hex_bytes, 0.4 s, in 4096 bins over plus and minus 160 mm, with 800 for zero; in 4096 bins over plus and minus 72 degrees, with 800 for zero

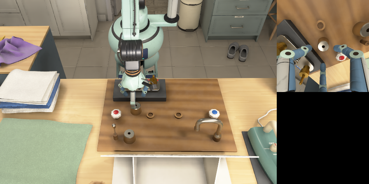R -38 785 705, 0 100 2, -89 1 -46, 67, tips 0 -42 146, 36 21 146, -36 21 146. Base. Camera 1738, -2 73 68, 100 3 0

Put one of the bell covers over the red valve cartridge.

83980686C80080582585E800800800800800800800800800800800800
